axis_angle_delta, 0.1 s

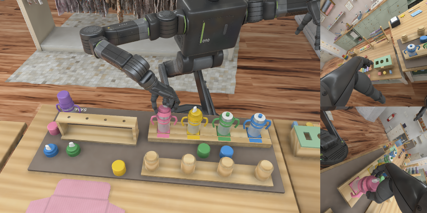R 383 -344 153, 20 -8 -98, 3 100 -7, 46, tips 15 17 124, 24 77 125, 6 78 125, -10 43 56, -22 42 51. L 374 244 351, 0 0 -100, -100 0 0, 96, tips 15 12 123, 21 -106 124, 4 -106 125, -13 -107 122, -28 -104 102. Base. Camera 1028 -556 855, -67 20 -71, 30 95 -1

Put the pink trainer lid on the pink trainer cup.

right position: 0.1 0.0 -0.3; rotation: 0.30 0.95 0.00 4.0; gripper: 3.1; thumb: 0.3 3.1 -0.8; index: -0.2 -1.6 -0.3; middle: 0.0 -1.6 -0.4; ring: -0.1 -0.1 0.0; little: 0.1 -0.1 0.1
left position: 0.0 0.0 0.0; rotation: 0.33 0.93 -0.14 0.1
base: 0.0 0.0 0.0
